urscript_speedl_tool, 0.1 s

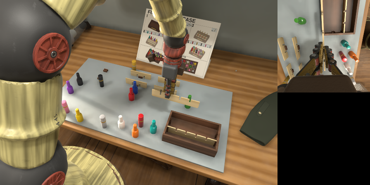R 116 658 626, 0 100 1, -36 1 -93, 3. Base. Camera 820, -1 72 69, 100 1 0

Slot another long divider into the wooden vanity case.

speedl(in_tool([0.212, 0.097, 0.013, 0.00, 0.00, 0.00]), a=5)
rq_move(255)
set_base([0.000, 0.000, 0.00])
